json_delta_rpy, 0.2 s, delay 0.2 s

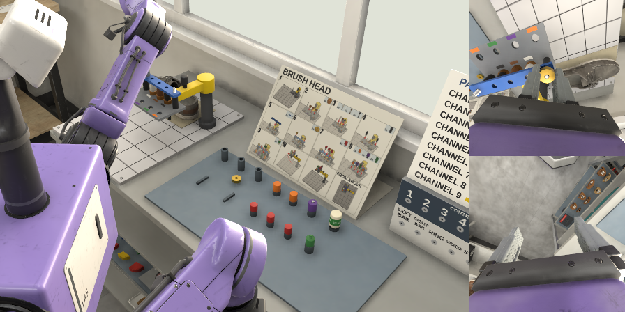R 380 -189 334, 0 0 -100, 0 100 0, 94. L 80 793 257, 0 0 -100, -29 96 0, 26. Base. Camera 398 -591 1001, -3 79 -61, 100 3 0

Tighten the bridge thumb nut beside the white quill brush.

{"left": {"position": {"x": -0.1, "y": -0.4, "z": -0.2}, "rotation": {"roll": 0.0, "pitch": 0.0, "yaw": -23.8}, "grip": 0.00}}
